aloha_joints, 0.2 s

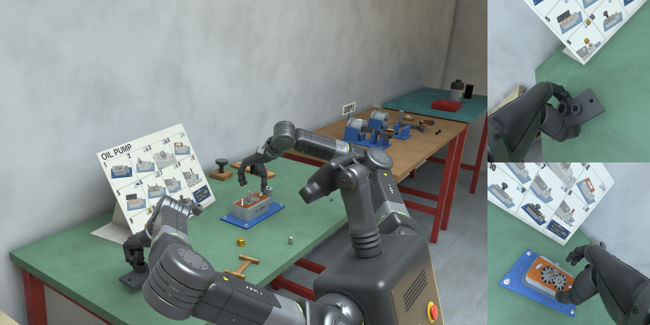R joints 144 49 -100 90 84 -80 40, 637 -284 110, 1 -8 -100, 100 -3 1, 65, tips 15 7 125, 24 87 126, 6 87 125, -10 40 66, -22 40 59. L joints -21 133 53 105 91 -58 52, 602 224 41, 0 0 -100, -100 6 0, 51, tips 15 -13 124, 24 -79 125, 6 -79 125, -10 -40 59, -21 -40 54. Torso joints 80. Base. Camera -206 965 714, 55 -77 -33, -80 -59 5
[-0.374, 2.321, 0.927, 1.839, 1.595, -1.021, 0.915, 0.53, 0.015, -0.013, 0.124, 0.024, -0.079, 0.125, 0.006, -0.079, 0.125, -0.010, -0.040, 0.059, -0.021, -0.040, 0.054, 2.521, 0.860, -1.746, 1.567, 1.464, -1.401, 0.703, 0.68, 0.015, 0.007, 0.125, 0.024, 0.087, 0.126, 0.006, 0.087, 0.125, -0.010, 0.040, 0.066, -0.022, 0.040, 0.059, 0.080, 0.000, 0.000, 0.000]

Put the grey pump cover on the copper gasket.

[-0.376, 2.271, 0.963, 1.855, 1.671, -0.992, 0.714, 0.37, 0.017, -0.036, 0.120, 0.023, -0.067, 0.124, 0.006, -0.068, 0.123, -0.010, -0.041, 0.058, -0.021, -0.041, 0.053, 2.520, 0.860, -1.747, 1.567, 1.463, -1.401, 0.703, 0.68, 0.015, 0.007, 0.125, 0.024, 0.087, 0.126, 0.006, 0.087, 0.125, -0.010, 0.040, 0.066, -0.021, 0.040, 0.059, 0.080, 0.000, 0.000, 0.000]
